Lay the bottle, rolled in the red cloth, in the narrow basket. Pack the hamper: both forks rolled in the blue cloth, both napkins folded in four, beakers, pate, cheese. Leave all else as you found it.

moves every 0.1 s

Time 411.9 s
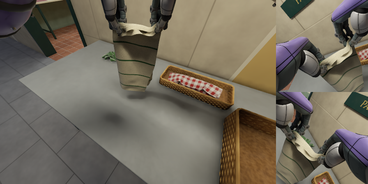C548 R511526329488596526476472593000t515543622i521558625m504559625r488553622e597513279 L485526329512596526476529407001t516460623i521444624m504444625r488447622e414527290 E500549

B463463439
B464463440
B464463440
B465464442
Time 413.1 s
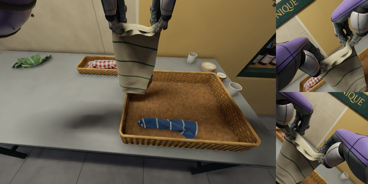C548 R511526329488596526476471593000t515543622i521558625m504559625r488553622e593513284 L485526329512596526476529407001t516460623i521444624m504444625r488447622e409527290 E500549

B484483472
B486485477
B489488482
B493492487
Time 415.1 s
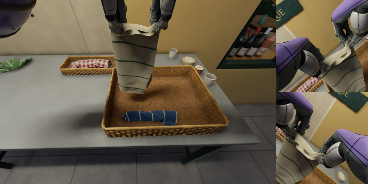C548 R511526329488596526476472593000t515543622i521558625m504559625r488553622e593513283 L485526329512596526476529407001t516460623i521444624m504444625r488447622e410527290 E500549

hold
hold
hold
hold
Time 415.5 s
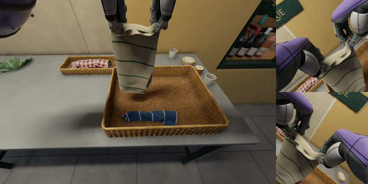C548 R511526329488596526476472593000t515543622i521558625m504559625r488553622e593513283 L485526329512596526476529407001t516460623i521444624m504444625r488447622e410527290 E500549

hold
hold
hold
R500507498 L500507497
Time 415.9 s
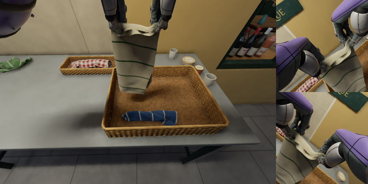C548 R511526329488596526476472593000t515543622i521558625m504559625r488553622e593513283 L485526329512596527476529407001t516460623i521444624m504444625r488447622e410527290 E500549

R500515495499500500500 L500514495499499500500
R500518494499499500500 L500518494
R500517495499499500500 L500517494
R500517495 L500518494499500500500
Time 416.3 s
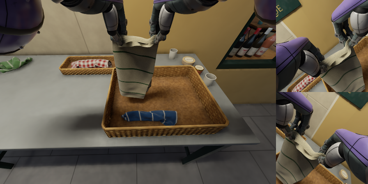C548 R511534327488596525475473593000t515543622i521558625m504559625r488553622e594517283 L485534327512596526477528407001t516460623i521444624m504444625r488447622e408531289 E500549

R500517495499499500500 L500517494498499500500
R500517496 L500517495
R500516498499500500500 L500515497
R500514499499500500500 L500514500499500501500
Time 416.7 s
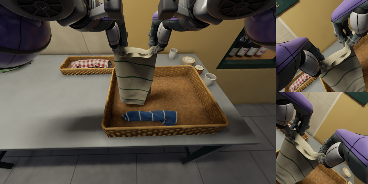C548 R510541325488596524475474593000t515543622i521558625m504559625r488553622e596521283 L485541325511596524478526406001t516460623i521444624m504444625r488447622e407535288 E500549

R500513501 L500513501
R500512503499500500500 L500512503499500500500
R500511505 L500511505
R499510507499500500500e501502500 L500510506499500500500
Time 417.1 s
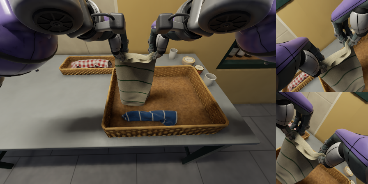C548 R510546327488597523474475593000t515543622i521558625m504559625r488553622e596524283 L485546326511597523478525406001t516460623i521444624m504444625r488447622e407538288 E500549

R500510508 L500509508499500500500
R500509509499500500500 L499509510499500500500
R500508510 L499508511499500500500
R500507512498500500500 L500507512499500500500
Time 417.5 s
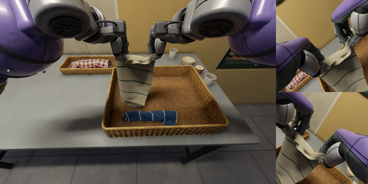C548 R510549330488597521474476594000t515543622i521558625m504559625r488553622e596525283 L485549330511597521478523405001t516460623i521444624m504444625r488447622e406541287 E500549

R500506513 L500506513499500500500e500500500
R500506514499500500500 L500506513499500500500
R500506514499500500500 L499506513499500500500
R499506514 L500506514498500499500
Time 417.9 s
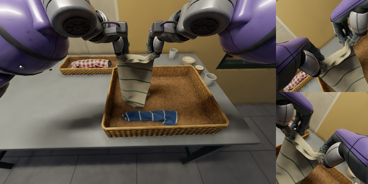C548 R510552337488597518474479594000t515543622i521558625m504559625r488553622e594527284 L485552336511598519478521405001t516460623i521444624m504444625r488447622e407541287 E500549

R499506514499500500500 L500506515
R500507514 L500506514499500500500
R500507513499500500500 L499507513
R500507513498500500500 L500507513499500500500
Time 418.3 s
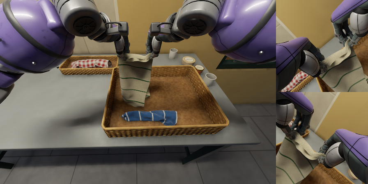C548 R510555343488598517474481595000t515543622i521558625m504559625r488553622e593528286 L485555342511598517478519404001t516460623i521444624m504444625r488447622e408543288 E500549

R500507513 L500507513
R500508513499500500500 L500508513499500500500
R500508513 L499508513499500500500
R500507513499500500500 L499508513499500500500
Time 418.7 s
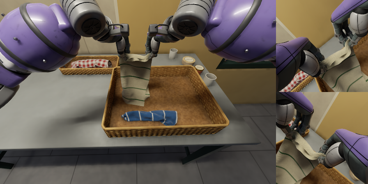C548 R510558348488598515474482595000t515543622i521558625m504559625r488553622e591530287 L485558348511598515478518404001t516460623i521444624m504444625r488447622e410544289 E500549

R500508513e495500503 L500508513499500500500
R500509513499500500500 L500508513498500500500
R500508513499500500500 L500508513
R500509512498501500500 L500509512499500500500
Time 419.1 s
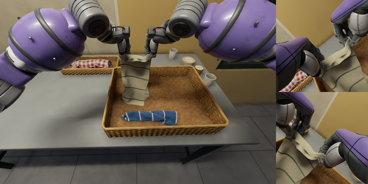C548 R510562354488598513474485595000t515543622i521558625m504559625r488553622e589531289 L485562354511599513478515404001t516460623i521444624m504444625r488447622e412545290 E500549

R500508512 L499509512499500500500
R499509511499500500500 L499509511
R500509511 L500509510499500499500
R500510510499500500500 L500509510
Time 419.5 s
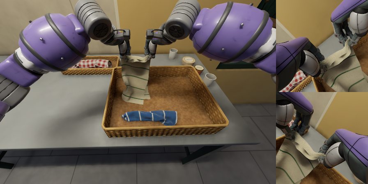C548 R510566359488599511474486596000t515543622i521558625m504559625r488553622e586533290 L485566358512599511478513403001t516460623i521444624m504444625r488447622e413547290 E500549

R500510510499500500500 L500510510499500500500
R500510509499500500500 L500510509499500500500
R500510509499500500500 L499510509499499500500
R500510510499500500500 L500510510499499500500
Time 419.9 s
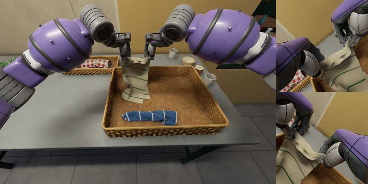C548 R510570363488599509474488596000t515543622i521558625m504559625r488553622e584535291 L484570362512599510479512403001t516460623i521444624m504444625r488447622e415548291 E500549

R500510510499500500500 L500510510499500500500
R500511509499500500500 L500511509499500500500
R500510508499500500500 L499510508499500500500
R500506505 L500506505
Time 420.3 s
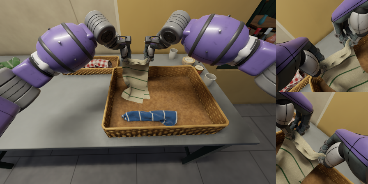C548 R510575367488599507474490596000t515543622i521558625m504559625r488553622e581537293 L484575366511599508478510403001t516460623i521444624m504444625r488447622e417550291 E500549

hold
R500500500
hold
hold
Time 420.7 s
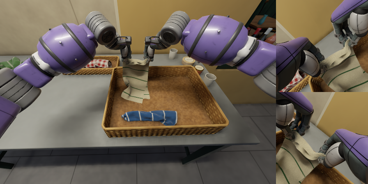C548 R510575367488599507474490596000t515543622i521558625m504559625r488553622e581537293 L485575366511599508478510403001t516460623i521444624m504444625r488447622e418550292 E500549

hold
hold
R503500502500502500500 L502500504500502500500e502495503
R505500504500504500500 L505500507500503500500
R507501505500504500500 L507500509500504500500
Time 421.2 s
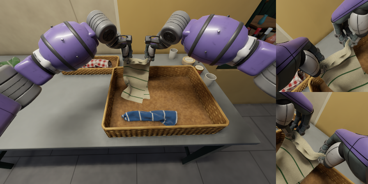C548 R511575367488599507477490597000t515543622i521558625m504559625r488553622e581537293 L486575368512599508476510403001t516460623i521444624m504444625r488447622e419548292 E500549

R507501505500504500500e501495500 L507501508500504500500
R507501505500504500500e501495500 L507501508500504500500
R507500505500504500500e500499500 L507501508500504500500
R507502505500504499500 L507501509500504500500
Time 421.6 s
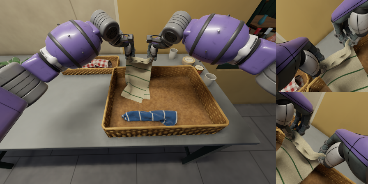C548 R514575370489599508483490598000t515543622i521558625m504559625r488553622e581536293 L489575372512599506469510405001t516460623i521444624m504444625r488447622e423548294 E500549

R507502505500504500500 L507502509500504500500
R507503505500504500500 L507503509500504500500
R507503505500504500500 L508503509500504500500
R507504505500504500500 L508504509500504500500
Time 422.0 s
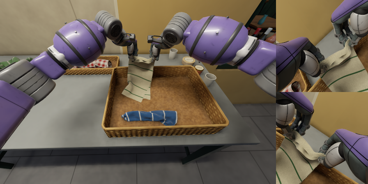C548 R517577372489599509489490599000t515543622i521558625m504559625r488553622e581537293 L492577376512599505464509407001t516460623i521444624m504444625r488447622e427547296 E500549

R507504506500505500500 L508504509501504499500
R507504506500505500500 L507504510501505499500
R506504505500504500500 L507504509500504500500
R504503503 L504502506500502500500
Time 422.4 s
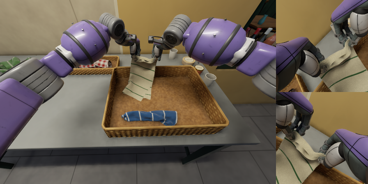C548 R520578374490599509496490599000t515543622i521558625m504559625r488553622e581538293 L496578379513599505458510410001t516460623i521444624m504444625r488447622e433547297 E500549

L502501502
hold
R500500500
hold
hold
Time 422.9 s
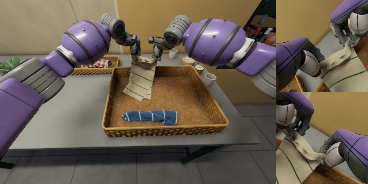C548 R520579375490599509495490599000t515543622i521558625m504559625r488553622e581538293 L496579380513599505458510410001t516460623i521444624m504444625r488447622e433547298 E500549

R499506497499502500500 L499505498499501501500
R498511494498503500500 L498511496498503501500
R497514493498502500500 L498514496498503500500
R498513493498502500500 L498513496498503500500
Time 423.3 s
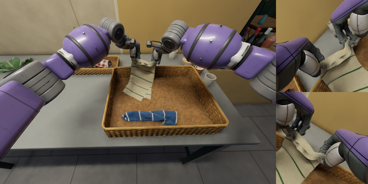C548 R519583372490599507499492600000t515543622i521558625m504559625r488553622e580540293 L495583378513599502455508411001t516460623i521444624m504444625r488447622e433548297 E500549

R498513493498503501500 L498513495497503501500
R498512492498503501500 L497512494497502501500
R497510492498502500500 L497510493498502500500
R496508492498502500500 L497508493499502500500
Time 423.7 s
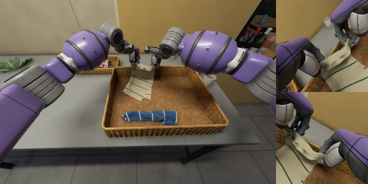C548 R518587369489599505502495600000t515543622i521558625m504559625r488553622e580542292 L494587376512599499452504412001t516460623i521444624m504444625r488447622e432551296 E500549

R496508491498502500500 L497507493498502500500
R497507490498502501500 L497507493498502501500
R497507491498502501500e502500499 L497507493498502501500
R496507491498502500500 L497507492498502500500
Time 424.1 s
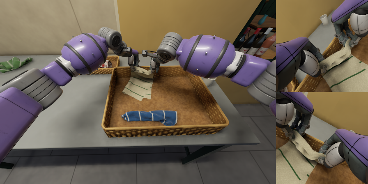C548 R516591365488599502506498600000t515543622i521558625m504559625r488553622e581543292 L492591372511599495449501414001t516460623i521444624m504444625r488447622e430552295 E500549

R496506491498502500500 L496507492499502500500
R496507490 L497507493499502501500
R497507491499502501500 L497507493499502501500
R497508491 L497508492499502500500
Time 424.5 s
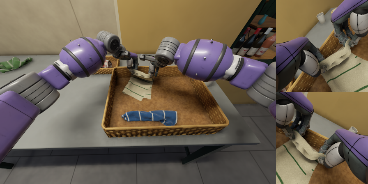C548 R515594361488599501509500600000t515543622i521558625m504559625r488553622e581544291 L491594369510599494446500416001t516460623i521444624m504444625r488447622e427554294 E500549

R497509491500501500500 L497509492
R496509491500501499500 L497508492500501500500
R497508492500502500500 L497508493500501500500
R496508492 L497509493500502500500e492502496
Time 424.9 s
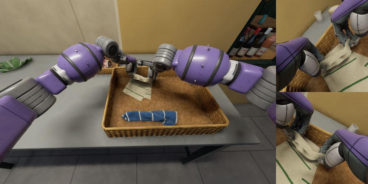C548 R514598357488599501511500599000t514543622i521558625m504559625r488553622e581547291 L490598365510599493445500416001t516460623i521444624m504444625r488447622e424557292 E500549

R497509492500501500500 L498509493
R497509491500501500500 L497508493500501500500
R497509493500501500500 L498509494500501500500
R498510493500501500500 L498510494
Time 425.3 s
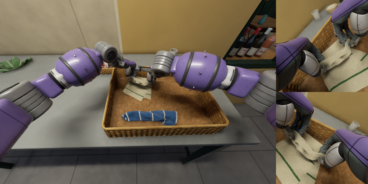C548 R512601354488599502512500599000t514543622i521558625m504559625r488553622e581549290 L489601363510599493444500417001t516460623i521444624m504444625r488447622e421559290 E500549

R498511493500501500500 L498510495500501500500
R498510494 L498510495
R498510495500501500500 L498510495499501500500
R498509495e499502500 L499509495
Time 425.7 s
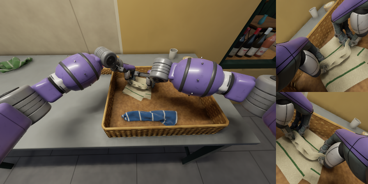C548 R511606351488599502514500599000t514543622i521558625m504559625r488553622e581552289 L488606360510599493442500418001t516460623i521444624m504444625r488447622e420561288 E500549

R499506496 L500505497500501500500
L500502499
hold
hold
R499502499 L499502499
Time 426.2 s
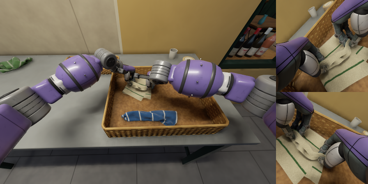C548 R511607350488599502514500599000t514543622i521558625m504559625r488553622e581552289 L488607360510599493442500419001t516460623i521444624m504444625r488447622e420562288 E500549

R499504498 L498504497
R498505497 L498505497
R498504497 L498505497
R499503497t502504498i499494498m500498498r500503500 L498503497t499500500i499499500m500498500r500497500
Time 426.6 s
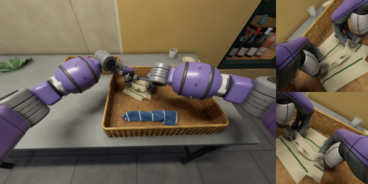C548 R511608349488599502513500599000t514543622i521558625m504559625r488553622e581553289 L487608359510599493442500419001t516460623i521444624m504444625r488447622e419563287 E500549

R500501497t501494501i500502500m500503500r500508500 L498501498t499507501i500494501m500494500r500491500
R500500497t501486502i500507500m500506500r500509500 L498500498t499511501i500491501m500491500r500488500
R500500497t500485503i500509501m500507501r500509500 L498500497t499510501r500490500
R499500497t500490501m500504500r500506500 L498500497
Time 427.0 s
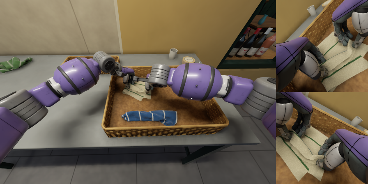C548 R510609348488599502514500599017t515532624i521563625m504564625r488563621e581553289 L486609357510599493442500419019t515470624i521436625m504436625r488436622e417563286 E500549

R499500497t500497500i500502500r500503500 L498500498i500498500
R499500496t500494500i500505500m500505500r500507500 L498500497t500507500i500493500m500494500r500493500
R500500496t500489500i500511500m500511500r500511500 L498500497t500512500i500488500m500488500r500488500
R499500496t500489500i500511500m500511500r500511500 L498500496
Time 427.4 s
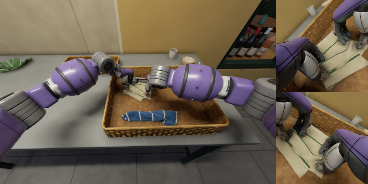C548 R510609346488599502514500599032t515523624i521571626m504571625r488571622e581554289 L486609356510599493442500419033t515477624i521429625m504429625r488428622e416563285 E500549

R499500496 L498500496
R499500496 L498500497
R499500496 L498500497
R499500496 L498500497
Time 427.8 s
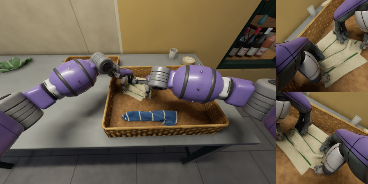C548 R510609345488599502514500599046t515517624i521577625m504577625r488578622e582554288 L485609355510599493442500419045t515483624i521423625m504423625r488422622e415563284 E500549

R499500496t500498500i500502500m500502500r500502500 L498500496t500502500i500498500m500498500r500498500
R499499495 L497498495
R498497493 L496497494
R498497492 L496497493
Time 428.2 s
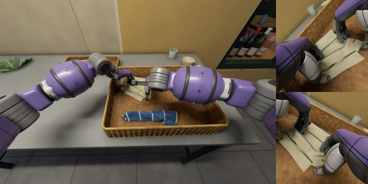C548 R509609343488599502514500599049t515515624i521579625m504579625r488579621e582554288 L484608353510599493442500419049t515485624i521421625m504421625r488421622e412563283 E500549

R498496492 L496496493
R499492493 L496492494
R501487494e503492501 L496487495
R502485494e505489501 L495485496
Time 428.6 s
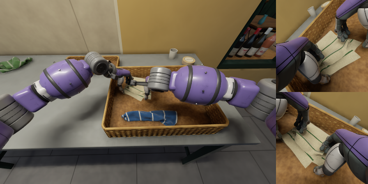C548 R509606339488599502514500599050t515515624i521579625m504579625r488580621e583553288 L482606350510599493442500419049t515485624i521421625m504421625r488421622e409562282 E500549

R501485494 L494485497
R501485494 L495485497
R501486494 L495486497
R501491497 L497491498
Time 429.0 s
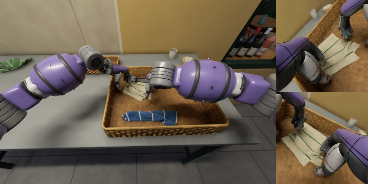C548 R509599337488599502514500599050t515515624i521579625m504579625r488580621e585550288 L480599349510599493442500419049t515485624i521421625m504421625r488421622e407560281 E500549

R500496499
hold
hold
hold
Rt516505501i500511500m500504501r500501500
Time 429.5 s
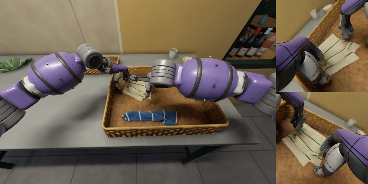C548 R509597336488599502514500599050t515515624i521579625m504579625r488580621e585549288 L479598348510599493442500419049t515485624i521421625m504421625r488421622e406559281 E500549

Rt542528493i502530495m500521502r499512501
Rt552551477i504547485m500543497r498535496
Rt535566461i505550473m501560482r496553484
Rt496566455i503529481m501545481r496545480
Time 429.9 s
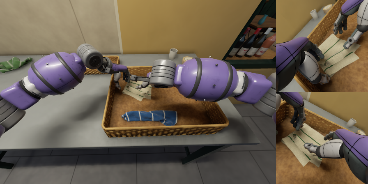C548 R509598336488599502514500599051t566551611i524619617m503613626r486605621e585549288 L479598348510599493442500419049t515485624i521421625m504421625r488421622e406559281 E500549

Rt484542471i501512490m501523485r498524485
Rt489516489i501505495m500510491r499510491
Rt500498502i497493507m500498501
Rt499485510i491463524m499461518r501478514
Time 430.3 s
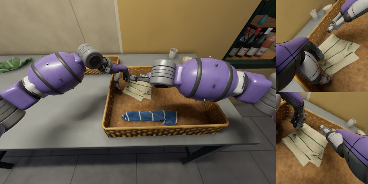C548 R509598336488599502514500599029t560602575i526641600m504650606r483641601e585549288 L479598348510599493442500419049t515485624i521421625m504421625r488421622e406559281 E500549

Rt488472513i491431528m500412506r503431516
Rt473462507i496421514m502407469r506405482
Rt464459496i500445501m503441450r506430453
Rt471459493i500477497r503471452
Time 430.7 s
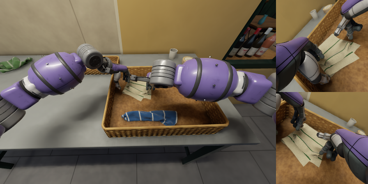C548 R509598336488599502514500599000t552587590i516563628m506546588r489545590e585549288 L479598348510599493442500419049t515485624i521421625m504421625r488421622e406559281 E500549

Rt472460492i499491498r501495476
Rt474460491i499493498m500500496
R499501500t473458490i499493498 L500499500
R495506500500499499500t475459491i498493498 L498496500
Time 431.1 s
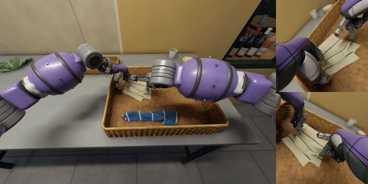C548 R509598336488599502514500599000t552587590i515561628m506544575r490540566e585549288 L479598348510599493442500419049t515485624i521421625m504421625r488421622e406559281 E500549

R491511499500498499500t475459490i498495498 L496494500
R489513499500498499500t486455483i497497499 L495493500
R488514499500497499500t490469495i498497499 L495492499
R488514499500497499500t495490500 L495492499
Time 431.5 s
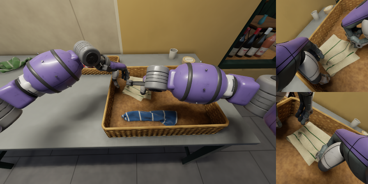C548 R505603336490599501510500599000t528548581i516552626m506544574r490540566e581552289 L477595348510599493442500419049t515485624i521421625m504421625r488421622e405558281 E500549

R489514499500497499500t498497499 L496493500
R494512500t499498499i498498499 L498496500
R498510500t498498499 L499498500
R500509500i499499499e500501500
